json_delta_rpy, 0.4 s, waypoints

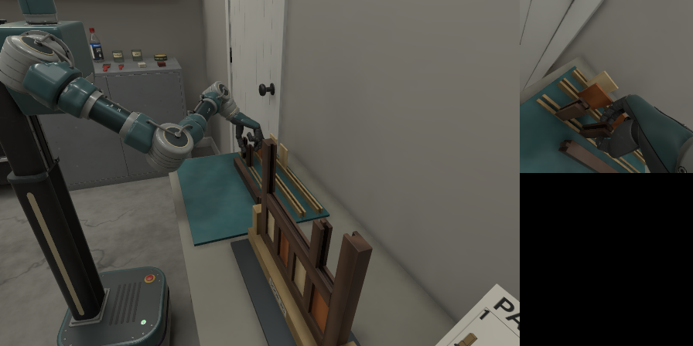R 586 45 86, 4 -25 -97, 99 15 0, 25, tips 15 26 125, 24 67 126, 7 66 126, -10 40 66, -21 39 60. Base. Camera 425 -944 571, 17 85 -51, 98 -19 1

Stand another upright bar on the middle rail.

{"arm": {"position": {"x": -0.4, "y": 0.4, "z": -0.1}, "grip": 0.03, "thumb": {"thumb_x": 0.1, "thumb_y": 7.3, "thumb_z": 0.0}, "index": {"index_x": 0.1, "index_y": -10.7, "index_z": 0.1}, "middle": {"middle_x": 0.0, "middle_y": -9.0, "middle_z": 0.1}, "ring": {"ring_x": 0.0, "ring_y": 0.0, "ring_z": 0.2}, "little": {"little_x": -0.5, "little_y": 0.0, "little_z": 0.4}}, "base": {"forward": 0.0, "left": -0.1, "turn_left": 0.0}}
